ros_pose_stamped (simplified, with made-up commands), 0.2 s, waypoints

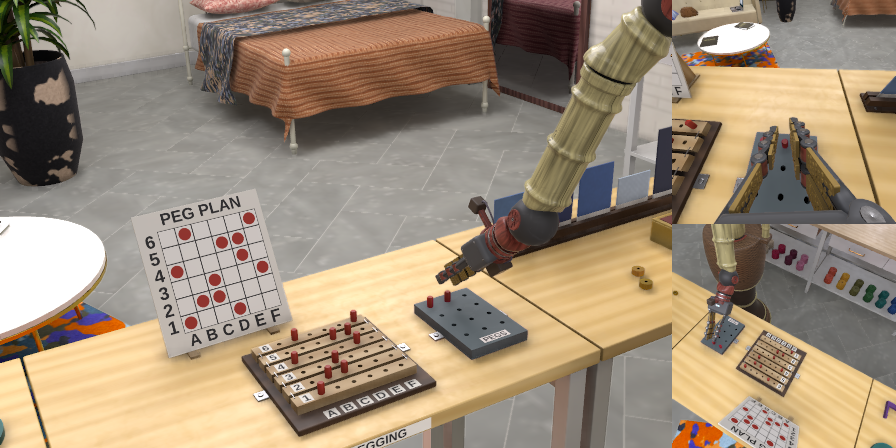R 641 203 83, 75 -2 -67, -3 -100 0, 18. Camera -403 1190 851, 75 -52 -41, -59 -81 -5
pose: {position: {x: 0.6407, y: 0.2033, z: 0.0833}, orientation: {x: 0.912, y: -0.017, z: 0.409, w: 0.006}}
gripper: {position: 0.0180}

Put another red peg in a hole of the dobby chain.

pose: {position: {x: 0.6411, y: 0.2030, z: 0.0802}, orientation: {x: 0.912, y: -0.017, z: 0.410, w: 0.007}}
